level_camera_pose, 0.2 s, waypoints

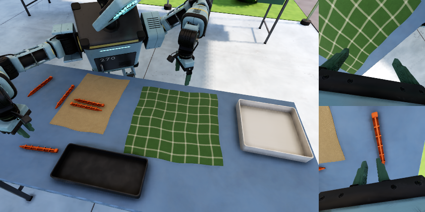R -534 663 406, 1 100 1, -13 1 -99, 23. L 135 601 722, 0 100 0, -33 0 94, 110. Base. Camera 750, 2 76 65, 100 -3 0
R367666351501600501487501401023 L534650430500600500467500594110 B500500500

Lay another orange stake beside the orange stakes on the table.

R366666350501600500487500401023 L534650431
